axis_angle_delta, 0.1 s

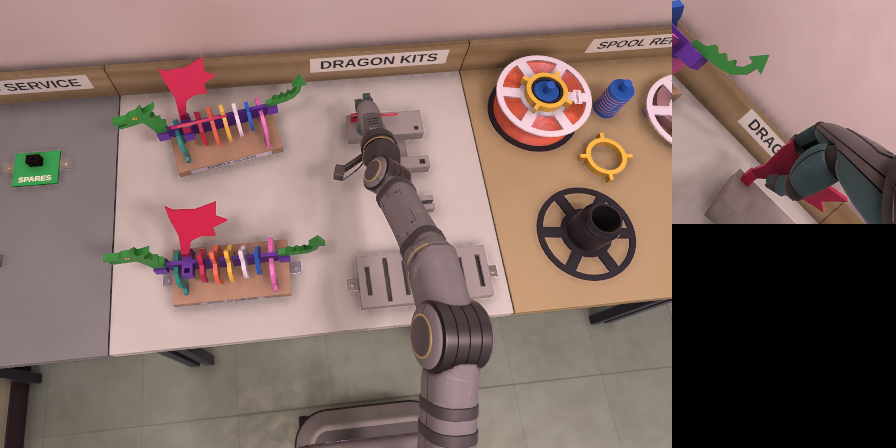R 774 3 82, 53 0 -85, 85 0 53, 14, tips 12 26 104, 18 52 105, 4 53 105. Base. Camera 213 139 981, 35 -6 -93, -11 -99 3

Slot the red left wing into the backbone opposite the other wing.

position: 0.0 0.0 -0.1; rotation: 0.08 -0.93 -0.37 0.1; gripper: 1.1; thumb: 0.0 0.3 0.0; index: 0.0 -0.2 0.0; middle: 0.0 -0.2 0.0
base: 0.0 0.0 0.0
